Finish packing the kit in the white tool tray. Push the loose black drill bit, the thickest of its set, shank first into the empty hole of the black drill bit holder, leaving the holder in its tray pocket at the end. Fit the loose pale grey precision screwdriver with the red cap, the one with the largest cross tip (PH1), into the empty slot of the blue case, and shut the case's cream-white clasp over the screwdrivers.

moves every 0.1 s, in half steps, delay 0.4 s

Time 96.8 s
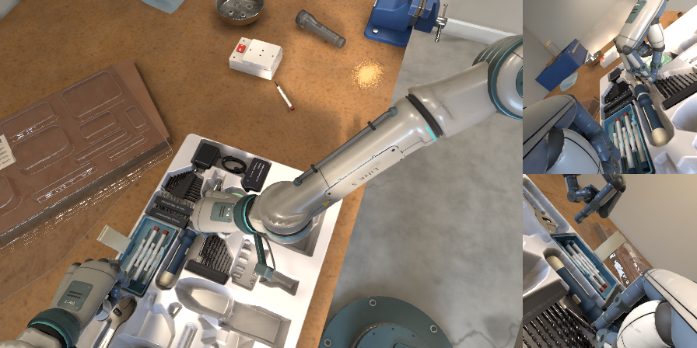C564 R469661298481598510404479517000t515543621i523553620m506552622r492529569l483531561e573576319 L434653272504598517481517403000t522455580i518450619m506464586r491468578l480468571e500590210

R502498502l501500499
Rt500503499i500498500m499498499
Rm499499499r499501500l501500502
Rt500501499i500501500
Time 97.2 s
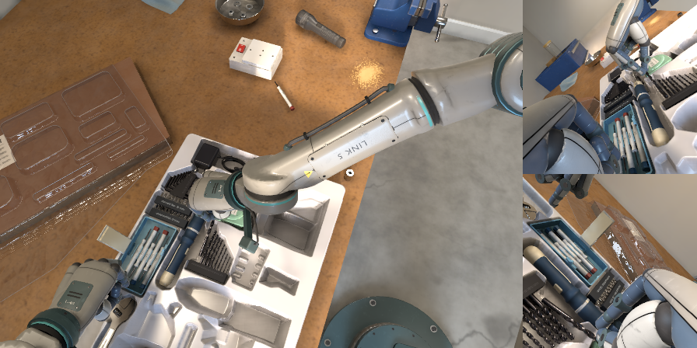C564 R470659305496600502403496526000t516544621i523553621m507551623r492529566l483531558e573576319 L434653272503598517481517403000t522455580i518450619m506464586r491468578l480468571e500590210

Rt499490503i501513503m500496496r499501501
Rt500476504i499530503m499488484r500500503l501500503
Rt498457503i494543499m500485472r500500503l500500506
Rt501461499i494531497m500490471r500500507l500500507
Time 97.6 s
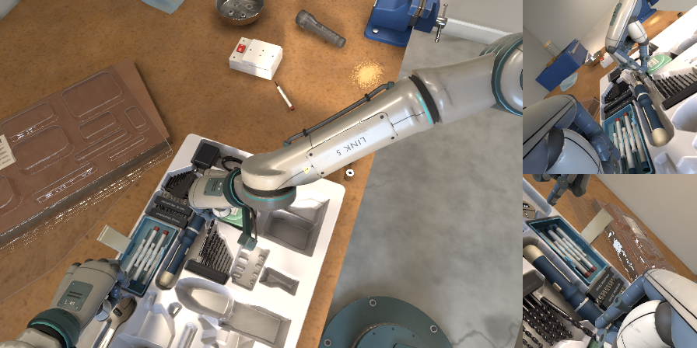C564 R470659306497600501404496526000t516544622i524553621m506552623r492529565l483531557e573576319 L434653271503598517481517403000t522455580i518450619m506464586r491468578l480468571e500590210

Rt500472497i495520496r500500506l500501508
Rt500484497i496510497m501500492r500500505l500501506
Rt500492498m501500497r499501503l500501505
Rr499501502
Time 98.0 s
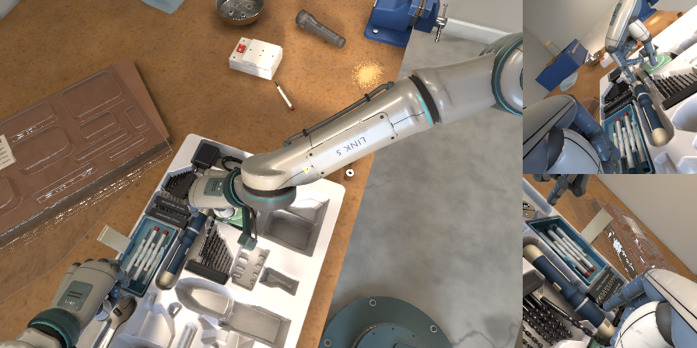C564 R470659306497600501404496526036t514512626i521589623m505537601r492530569l483531562e573576319 L434653271504598517481517403000t522455580i518450619m506464586r491468578l480468571e500590210

Rt500511499i499490503m500500499r499501502l500501503
R500502500r500501501
Ri500490503l500501501
R500504500t500507497i499491497
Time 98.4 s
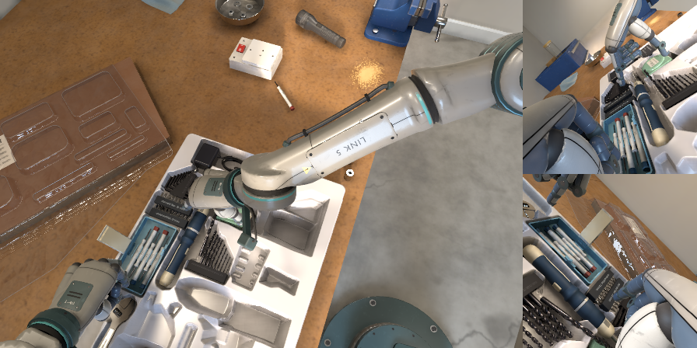C564 R470659306497600501404496526064t515491623i516603619m506536588r492530577l482531569e573576319 L434653272504598517481517403000t522455580i518450619m506464586r491468578l480468571e500590210

Rt500511489i500488487
R500504500t500510487i501488484
R500504500t501510488i502491487
R500504500t502511491i502491494
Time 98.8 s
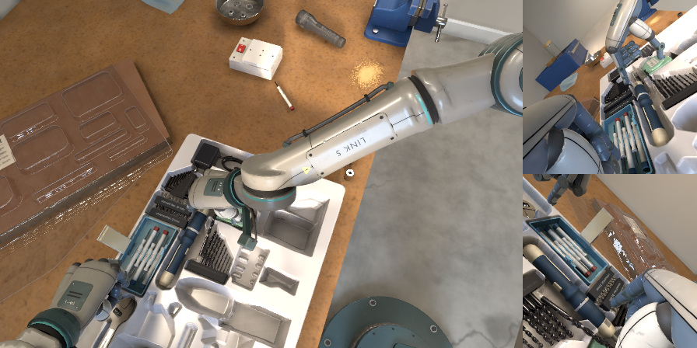C564 R470659306497600501404496526047t515502622i515592622m506536587r491531579l482532570e573576319 L434653272504598517481517403000t522455580i518450619m506464586r491468578l480468571e500590210

R500504500t501511495i501490498
R500506500t501511497i501487499
R500506500t501511499i501495500
R500506500i501495499
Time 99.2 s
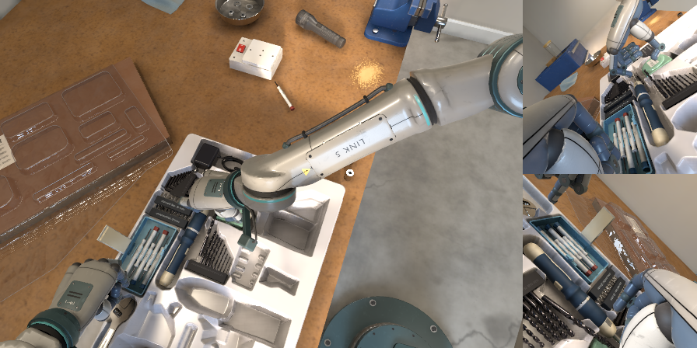C564 R470660306497600501404496526026t516515608i516577606m506536587r491532578l482532570e573576319 L434653272504598517481517403000t522455580i518450619m506464586r491468578l480468571e500590210

R500504500t499497500i500498499m500500499
R500506500t500497499i501495498m500499497r500499496l501499498
R500508500t500500499i500498500m500501500r500500499l500500501
R500508500t500503500m500501501l500500501
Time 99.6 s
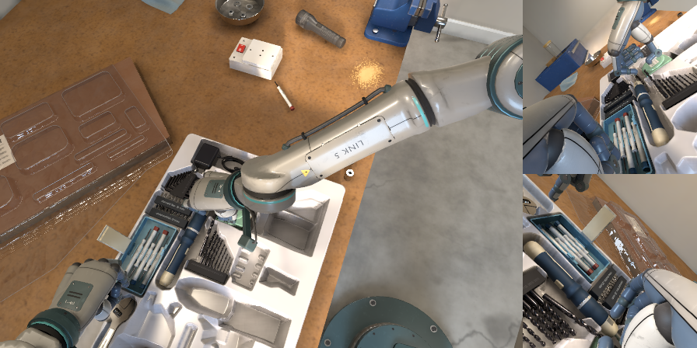C564 R470661306497600501404496526007t518529604i518566605m506536587r491532578l482532570e573577319 L434653272504598517481517403000t522455580i518450619m506464586r491468578l480468571e500590210

R498508500t500504500r500500501
R498508500t500501499i500498499m500499500l501500500
R500508500t500502500i500499500m500500501l501501500
R500508500t500501499i500498499m500500499r500500499l501500500
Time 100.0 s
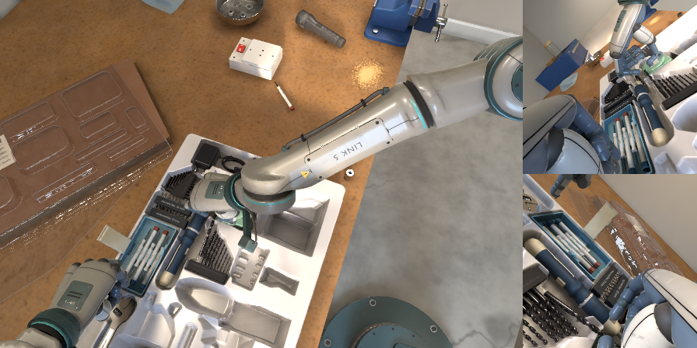C564 R470663306497600501404497526005t518529604i518563604m506536586r491531577l482532570e572577319 L434653272503598517481517403000t522455580i518450619m506464586r491468578l480468571e500590210

R500506498t500501501i500501501m500501500r500500499
Ri500501500r499500500l500500501
Rm500500501r499500500
Rr499500500
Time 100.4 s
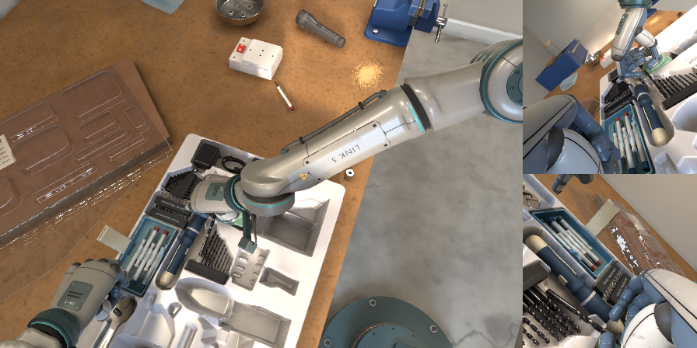C564 R470665306497600501404496526002t517532604i518562604m506536587r491531578l482532570e572578319 L434653272504598517481517403000t522455580i518450619m506464586r491468578l480468571e500590210

Rr501500500
R500502500r501500500
R500506500
R500508500
R498508500
R498506500
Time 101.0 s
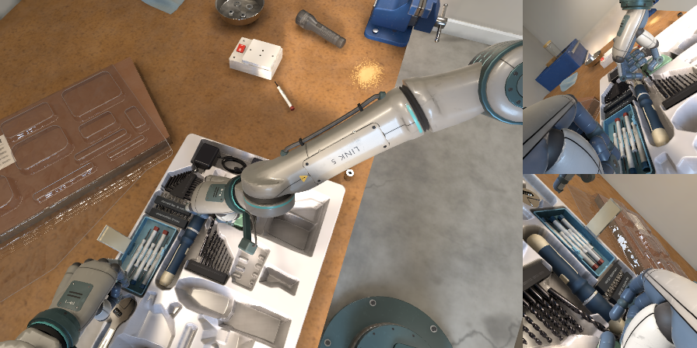C564 R470665305497600501404496526002t517533604i518563604m506536587r491531579l481532571e571579319 L434653272504598517481517403000t522455580i518450619m506464586r491468578l480468571e500590210

R500504502
R500504502
hold
hold
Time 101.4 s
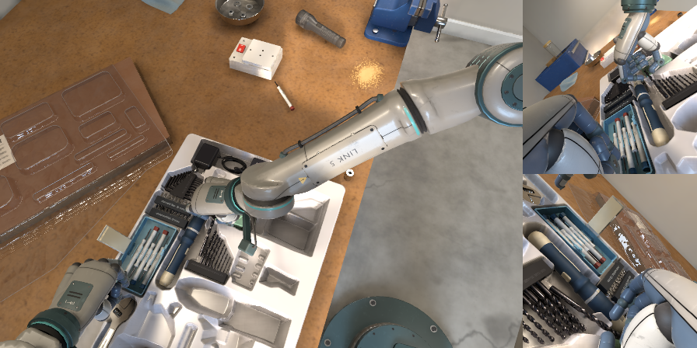C564 R470667305497600501404497526002t517533604i518563604m506536587r492532579l482532571e571580319 L434653272504598517481517403000t522455580i518450619m506464586r491468578l480468571e500590210

Rt500505500i500496500
hold
Ri500496499
Ri501496499
Rt500501500i501496499
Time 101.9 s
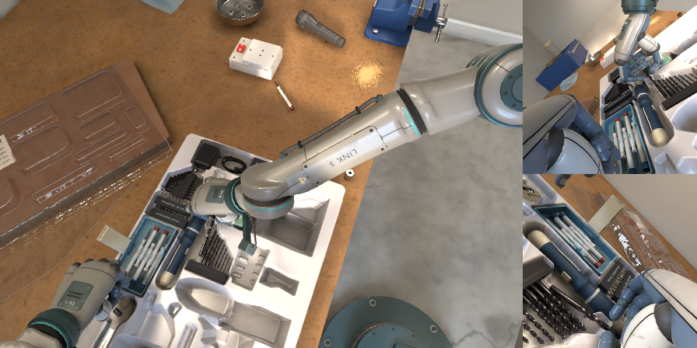C564 R470667306497600501404496526002t517533604i518563604m506536587r492532579l482532571e571580319 L434653271503598517481517403000t522455580i518450619m506464586r491468578l480468571e500590210

R500502500t500496500i501496499
R500502500t500497501i500498500
R500502500t500501499i500499499m500500499r500499498l501500499
Rt500505499i500497498m500498496r500499496l501499497
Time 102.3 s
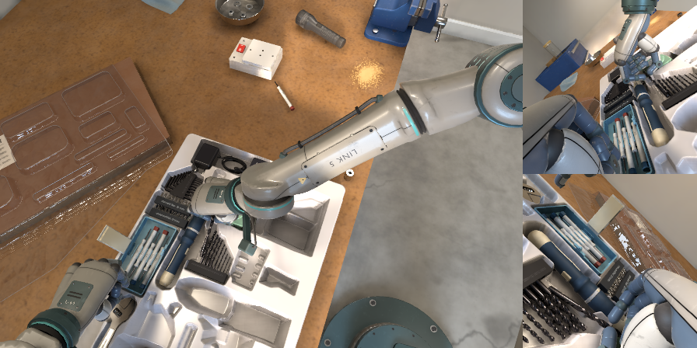C564 R470667306497600501404496526000t517538603i519557603m506536587r492532579l482532571e571580319 L434653271503598517481517403000t522455580i518450619m506464586r491468578l480468571e500590210

Rl502499496
Rm500498496r500499496l502499496
Rt501503499m500498496r500499496l501499496
Ri501497499m500498496r500499496
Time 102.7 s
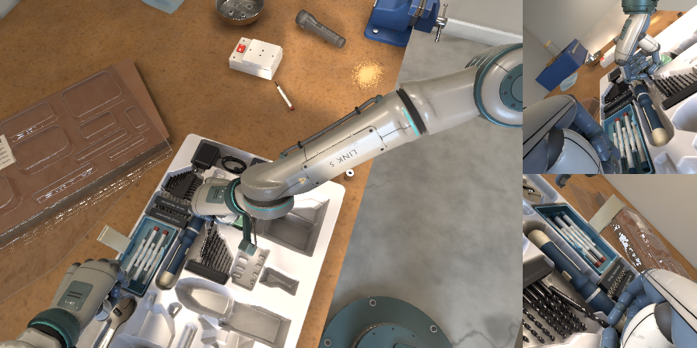C564 R470667305497600501404497526000t517537603i520555603m506536586r492531578l482532570e571580319 L434653271504598517481517403000t522455580i518450619m506464586r491468578l480468571e500590210

Rm500499496r500499496l501500497
Rt500503499m500499496r500499496
R500502500500502500500
R500500500500504500500m500500497r500500496l500501499
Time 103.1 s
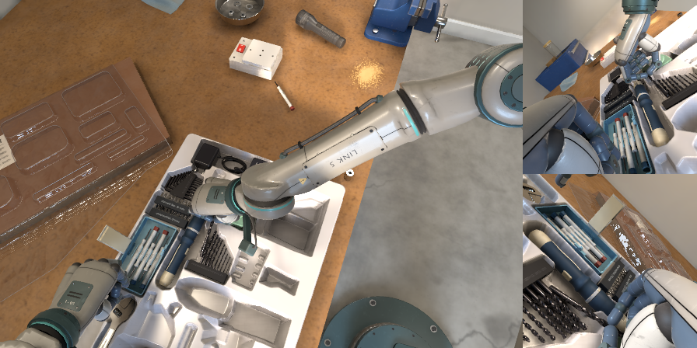C564 R470667305497600501404496526000t518539603i520554602m507533581r492530573l483530565e571580319 L434653271503598517481517403000t522455580i518450619m506464586r491468578l480468571e500590210

R500500500498506500500
R500498500496508501500
R500498500496508501500
R500498500498504502500t501504498i500496498m500500499r500500497l501500500
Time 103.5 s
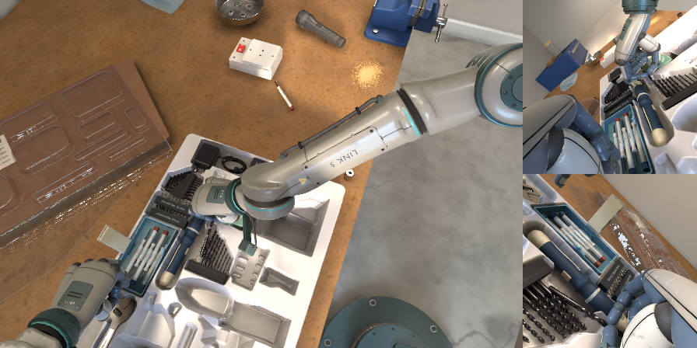C564 R470667305497600501404496527000t518539603i520554602m507532577r492529570l483530562e571580319 L434653271503598517481517403000t522455580i518450619m506464586r491468578l480468571e500590210

R500500500t501505498m500500498l501500499
Rm500500497r500500496l501500498
hold
Rm500500497r499500497l500500498
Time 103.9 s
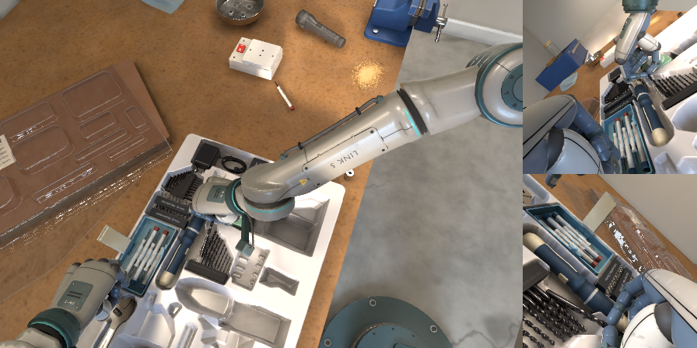C564 R470667305496600499405497532000t517539603i520554603m507533575r492529568l483531561e571579319 L434653272504598517481517403000t522455580i518450619m506464586r491468578l480468571e500590210

R500500500498504500500
R500498500
R500498500498504502500
R500498500
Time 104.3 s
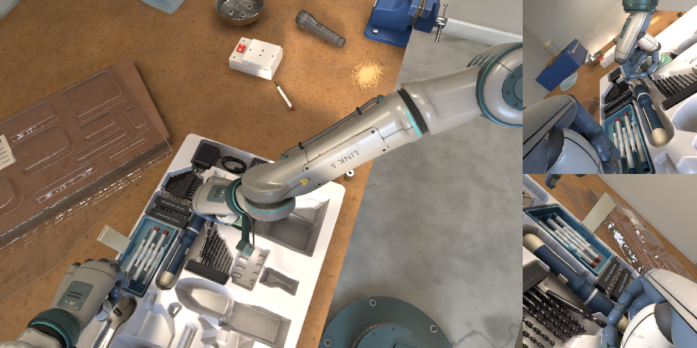C564 R470667305496600499405496532000t517539604i520553603m507533572r492529565l483531558e571579319 L434653271503598517481517403000t522455580i518450619m506464586r491468578l480468571e500590210

R500498500500502500500
hold
hold
hold
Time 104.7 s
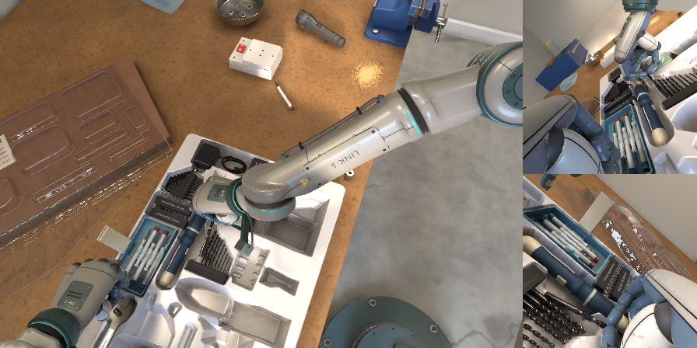C564 R470667305495600498406496535000t517539604i520553603m507533571r492529564l482531557e571579319 L434653272504598517481517403000t522455580i518450619m506464586r491468578l480468571e500590210

R498500498500502500500t501506496m500500499r500500498
R497500493500504500500
R498498489500504500500
R498498489500504500500
hold
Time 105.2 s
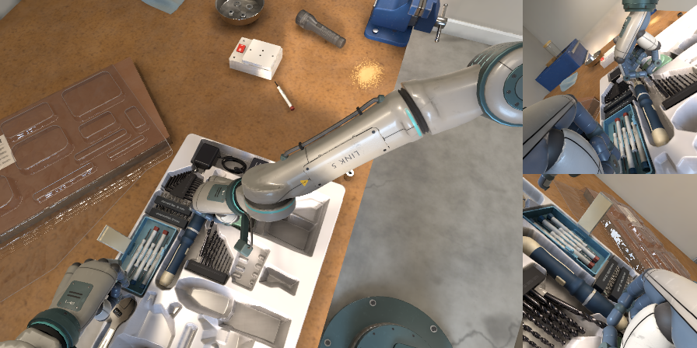C564 R470666305495600498407496536000t517539604i520553603m507533571r492529564l482531557e571579319 L434653272504598517481517403000t522455580i518450619m506464586r491468578l480468571e500590210

R498500498500502500500
R500500500
hold
R500500500500500502500
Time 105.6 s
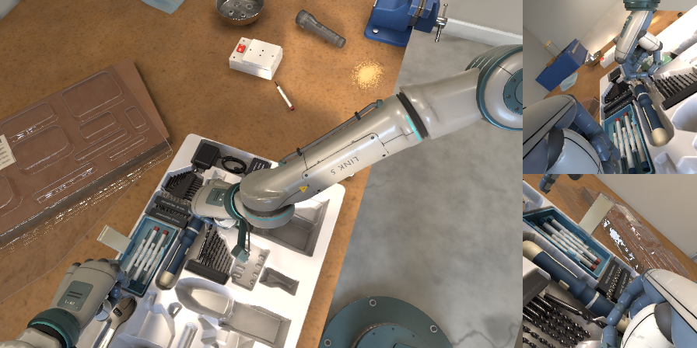C564 R470666303495600498408496538000t517539604i520554603m507533570r492529564l482531557e570579317 L434653271504598517481517403000t522455580i518450619m506464586r491468578l480468571e500590210

R500500500493500503500
R500500502491500505500
R500502502493500503500
hold
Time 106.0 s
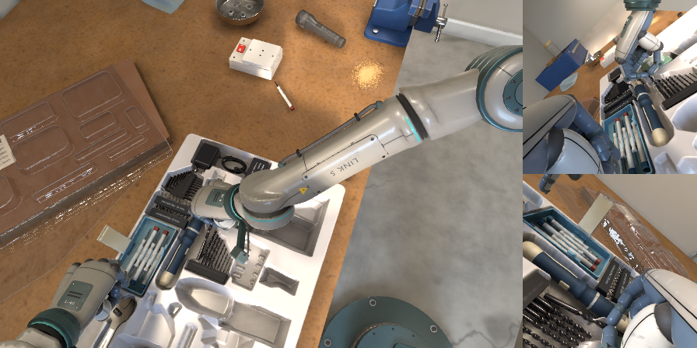C564 R470666303495600498408496539000t517539604i520554603m507533570r492529564l482531557e570578317 L434653272504598517481517403000t522455580i518450619m506464586r491468578l480468571e500590210

R500500500
hold
hold
R498498498
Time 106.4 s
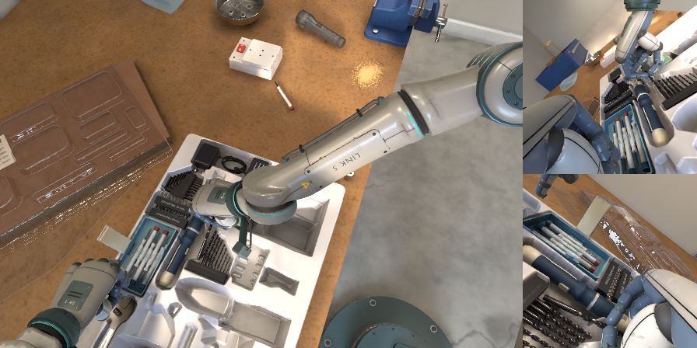C564 R470666303493600493408496539000t517539604i520554603m507533570r492529564l482531557e571579319 L434653272503598517481517403000t522455580i518450619m506464586r491468578l480468571e500590210

R497498495
hold
R498500498
hold
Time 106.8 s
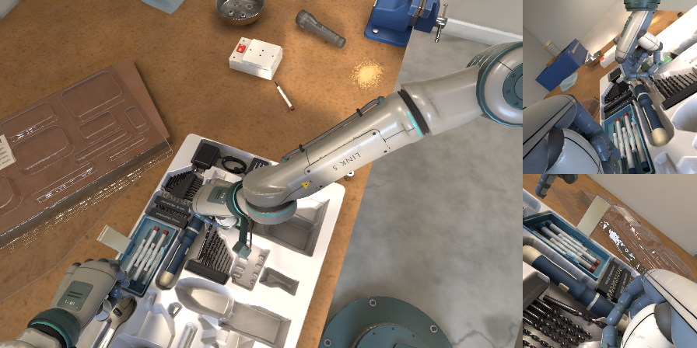C564 R470666303493599493408496539000t517539604i520554603m507533570r492529564l482531557e571579319 L434653272504598517481517403000t522455580i518450619m506464586r491468578l480468571e500590210

hold
R500500502491500503500t502507495r500500499
R499502504485500506500t502509495i501495497
R501502504489500504500t502509494i501494496
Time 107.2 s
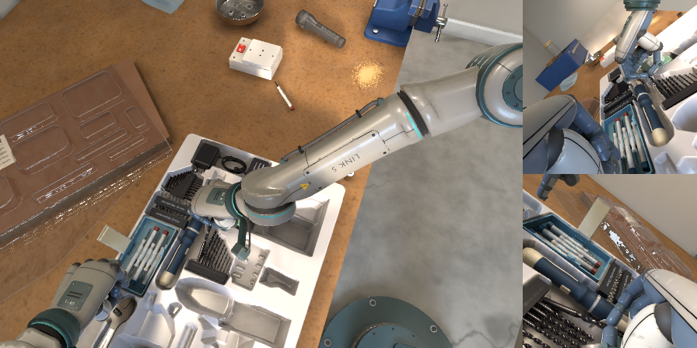C564 R469666303493600493408496539000t517539604i520554603m507533570r492529564l482531557e571579318 L434653271503598517481517403000t522455580i518450619m506464586r491468578l480468571e500590210

hold
hold
hold
hold
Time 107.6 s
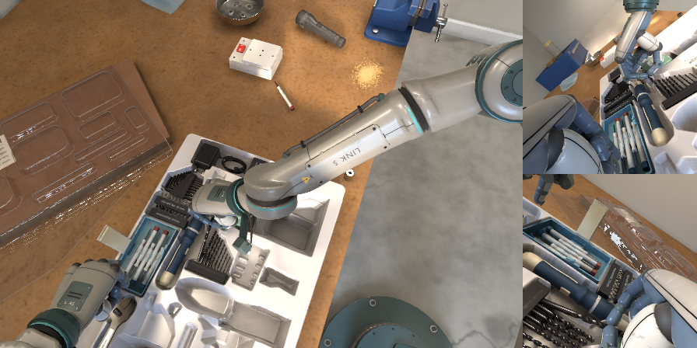C564 R469666303490599487408496539000t517539604i520554603m507533570r492529563l482531557e572581321 L434653271503598517481517403000t522455580i518450619m506464586r491468578l480468571e500590210

R500500502496502501500
R500500502491504503500
hold
hold
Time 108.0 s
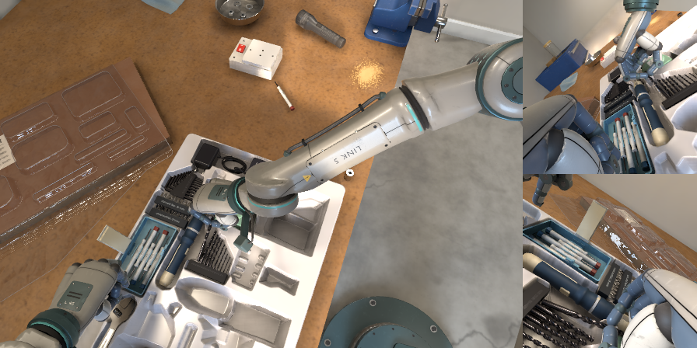C564 R469666303490599486408496539000t517539604i519554603m507533570r492529563l482531557e572581321 L434653271504598517481517403000t522455580i518450619m506464586r491468578l480468571e500590210

hold
R498502498498504502500
R498502498496508501500
R498502498496508501500
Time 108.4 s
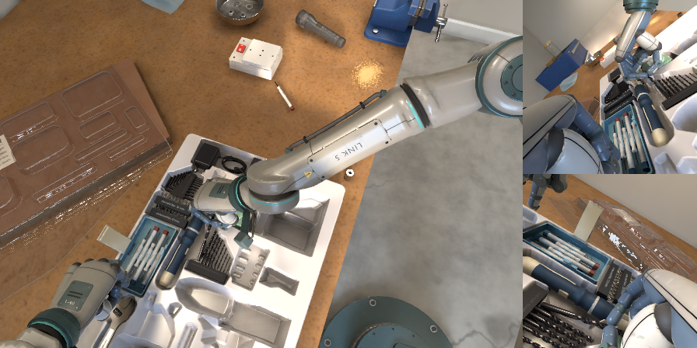C564 R469666303489598483409497541000t517539603i519554603m507533570r492529563l482531557e573581323 L434653272503598517481517403000t522455580i518450619m506464586r491468578l480468571e500590210

R499500496
hold
hold
hold
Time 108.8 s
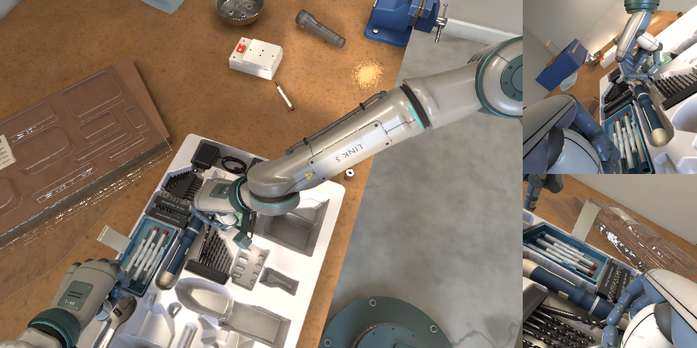C564 R469666302487597481410497544000t517540603i519554604m507533570r492529563l482531557e573582323 L434653272503598517481517403000t522455580i518450619m506464586r491468578l480468571e500590210

hold
hold
hold
Rt502508496
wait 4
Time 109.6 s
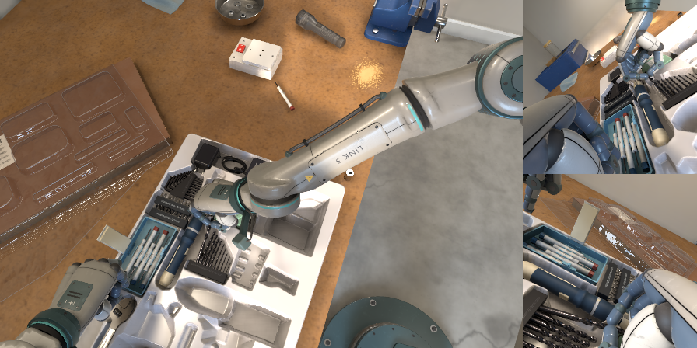C564 R469666302487597481411497545000t517540603i519554604m507533570r492529563l482531557e573581322 L434653272503598517481517403000t522455580i518450619m506464586r491468578l480468571e500590210

hold
hold
R502500502498500502500
R504500503496500501500
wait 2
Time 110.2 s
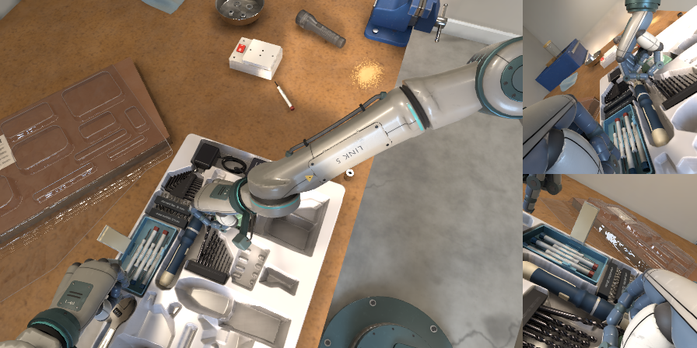C564 R469666302487597481411497545000t517540603i519554604m507533570r492529563l482531557e573581322 L434653272503598517481517403000t522455580i518450619m506464586r491468578l480468571e500590210

hold
hold
hold
hold
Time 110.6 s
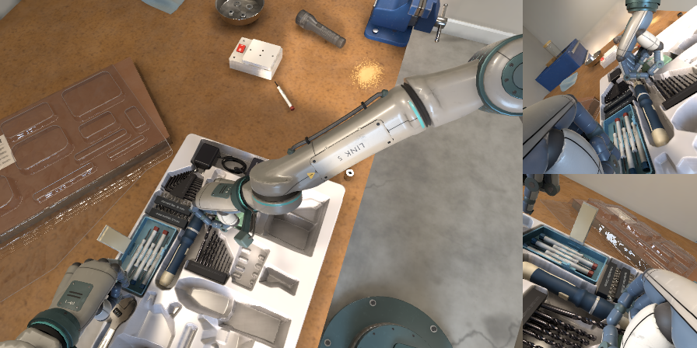C564 R470666302486597479411497545000t517540604i519554604m507533570r492529563l482531557e574582323 L434653272503598517481517403000t522455580i518450619m506464586r491468578l480468571e500590210

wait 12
Ri501493495
hold
hold
hold
hold
hold
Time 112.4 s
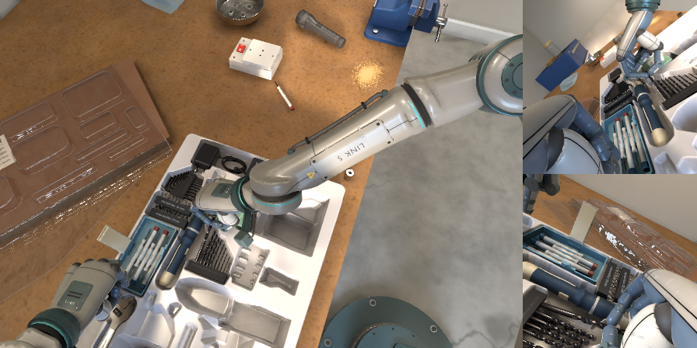C564 R470666302486597479411497545000t517540604i519554604m507533570r492529563l482531557e574582323 L434653271504598517481517403000t522455580i518450619m506464586r491468578l480468571e500590210

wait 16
R502502498500502500500
R504502499502504500500
R504502499502504500500
hold
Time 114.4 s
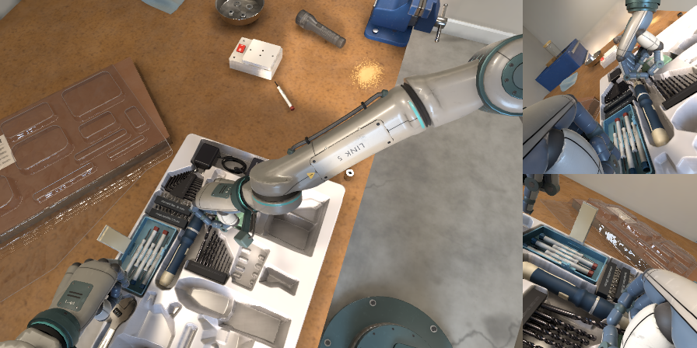C564 R470666302486597479411497545000t517540604i520554604m507533570r492529563l482531557e574582323 L434653272504598517481517403000t522455580i518450619m506464586r491468578l480468571e500590210

hold
hold
R498500500500496500500
hold
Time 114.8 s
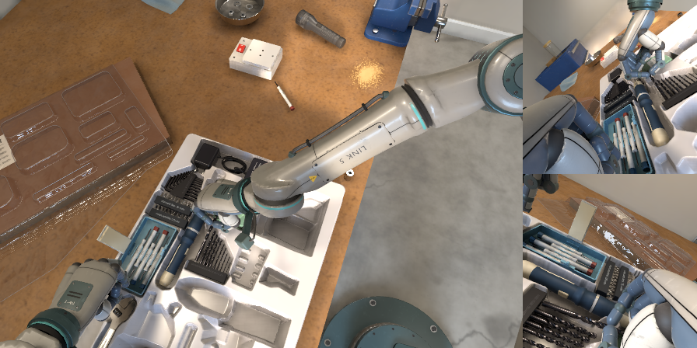C564 R470666302486597480412497547000t518540604i520554603m507533570r492529563l482531557e574581323 L434653272504598517481517403000t522455580i518450619m506464586r491468578l480468571e500590210

R500500500500498500500
hold
hold
R500500500500496500500
